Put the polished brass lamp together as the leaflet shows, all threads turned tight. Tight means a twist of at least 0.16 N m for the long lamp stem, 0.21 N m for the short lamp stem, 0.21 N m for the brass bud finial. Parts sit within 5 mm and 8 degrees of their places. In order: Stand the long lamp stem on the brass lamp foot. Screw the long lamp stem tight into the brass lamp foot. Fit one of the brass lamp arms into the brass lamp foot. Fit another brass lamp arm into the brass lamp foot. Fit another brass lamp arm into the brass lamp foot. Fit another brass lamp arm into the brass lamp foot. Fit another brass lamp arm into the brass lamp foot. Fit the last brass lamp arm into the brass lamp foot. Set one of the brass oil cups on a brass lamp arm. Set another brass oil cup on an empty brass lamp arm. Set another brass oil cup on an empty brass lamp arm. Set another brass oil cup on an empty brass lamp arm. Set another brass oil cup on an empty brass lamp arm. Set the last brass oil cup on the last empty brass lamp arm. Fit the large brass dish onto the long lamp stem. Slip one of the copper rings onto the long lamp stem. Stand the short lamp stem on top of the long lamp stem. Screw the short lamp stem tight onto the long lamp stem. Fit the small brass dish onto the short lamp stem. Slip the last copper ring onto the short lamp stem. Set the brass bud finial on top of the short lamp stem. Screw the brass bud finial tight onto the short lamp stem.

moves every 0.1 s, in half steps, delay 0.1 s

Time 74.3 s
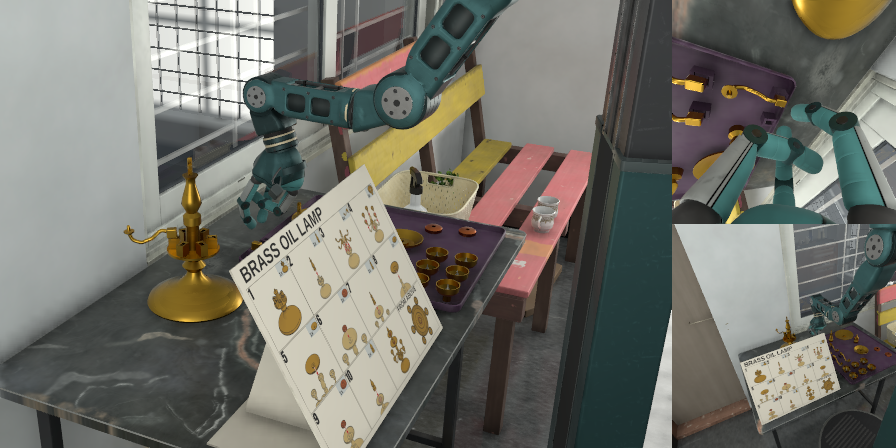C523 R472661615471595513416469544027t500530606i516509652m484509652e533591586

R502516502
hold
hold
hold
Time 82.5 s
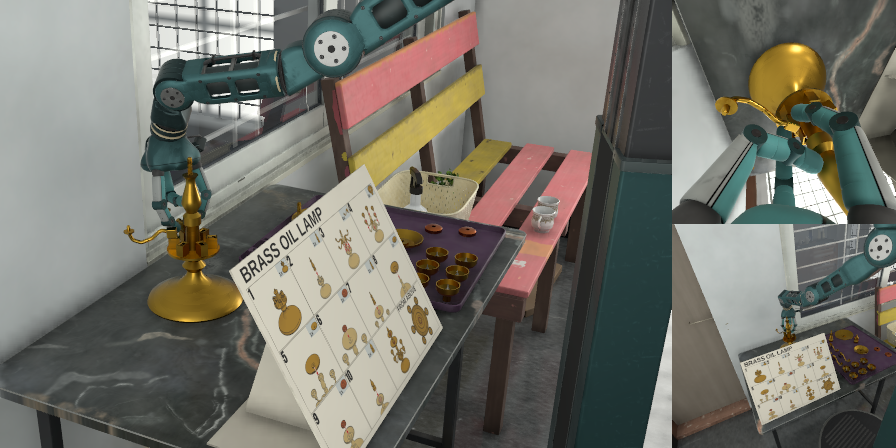C523 R440649587514597481557476421027t500529606i516509652m484509652e504569576

R502476502500504500500m502499500
R510460506502512500500
R538470520504540498500
R564494534508572498500
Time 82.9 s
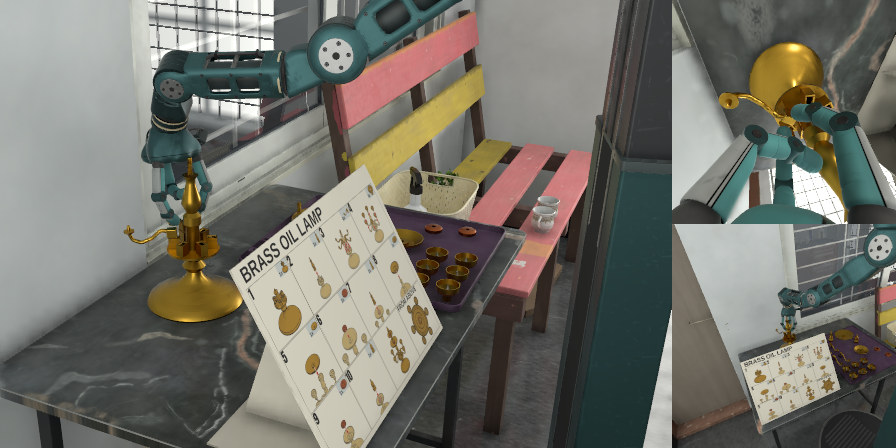C523 R440644588513597481554477419027t500529607i516509652m484509652e507572576

R576514540510588500500
R578524540510592502500
R578530538508592504500
R576532538506592506500
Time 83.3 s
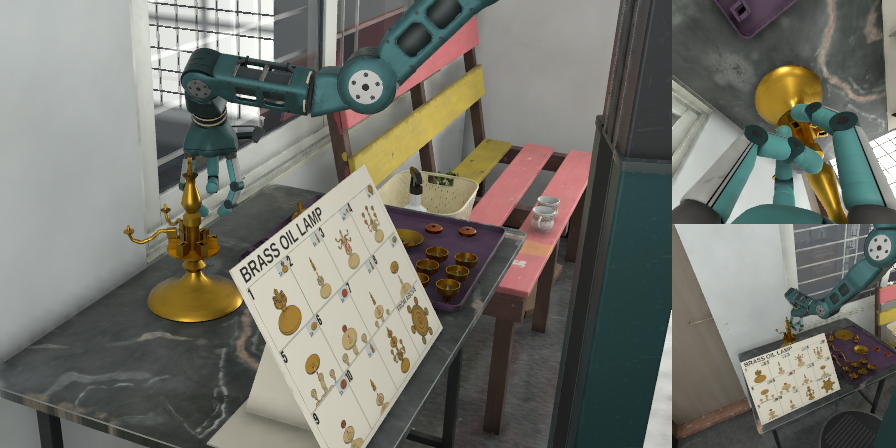C523 R455645595501598482499482402027t500529607i516509652m485509652e519584576

R576532536504592506500
R578530536504592508500
R578532536502590510500
R578532536498590512500
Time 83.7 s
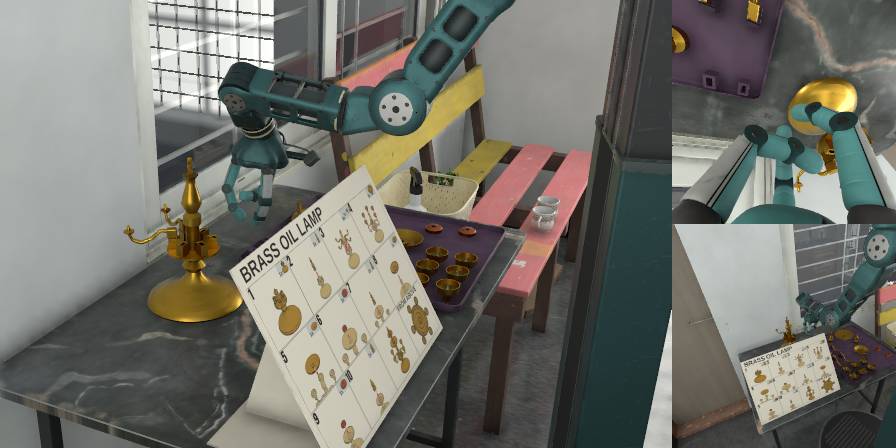C523 R471652604485598491437484424027t500530606i516509652m485509652e532592578

R578534534494590514500
R578534534494590516500
R576532534492588518500
R572530532490586518500
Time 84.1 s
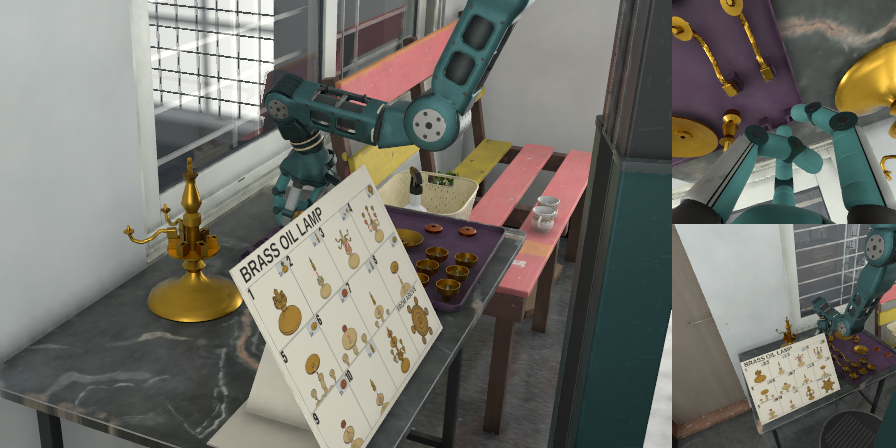C523 R488659611472596503406473480027t500529607i516509652m485509652e547598579

R560524524490572514500
R544518518492554510500
R522510510496530506500
hold
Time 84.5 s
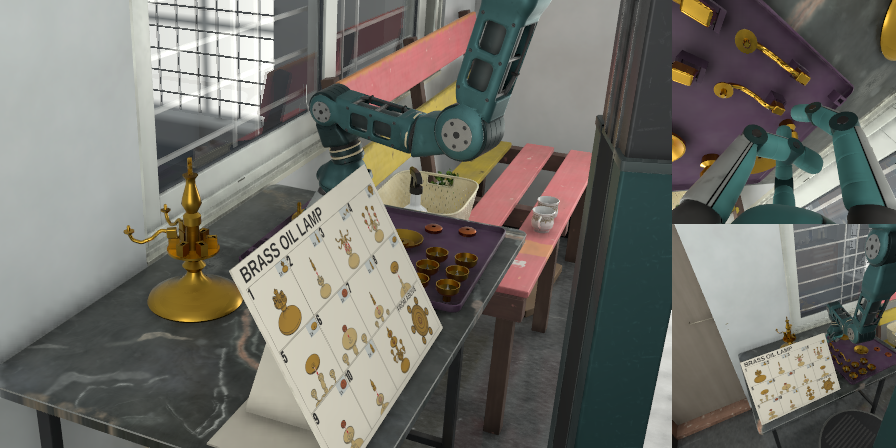C523 R500664617466593513413463532027t500530606i516509652m485509652e558601577

R500500500500502500500
hold
hold
R502508500
